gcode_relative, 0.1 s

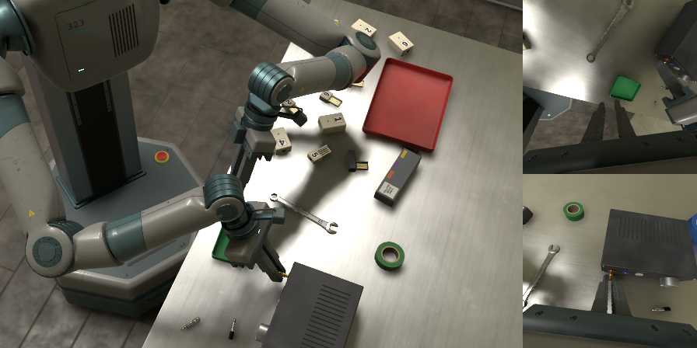R 686 72 40, 38 28 -88, 58 -82 -1, 8. L 490 94 92, 18 -41 -90, 91 -27 30, 22. Camera 1148 -381 1393, -42 35 -84, 56 82 6

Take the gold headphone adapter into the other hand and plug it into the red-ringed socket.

T1 G91 G1 X0.3 Y0.3 Z-0.1 A0.0 B0.0 C0.0 S0.4
T2 G91 G1 X0.3 Y0.3 Z-0.1
